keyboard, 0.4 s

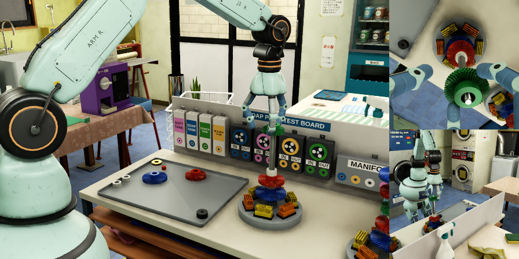R 185 344 1015, 0 100 0, 90 0 -43, 62, tips 0 -38 147, 35 19 147, -34 19 147. Base. Camera 1359, -1 33 95, 100 2 0

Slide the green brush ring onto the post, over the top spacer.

> a1 f23 k2 l3 x15 index -1 0 0 middle 1 1 0
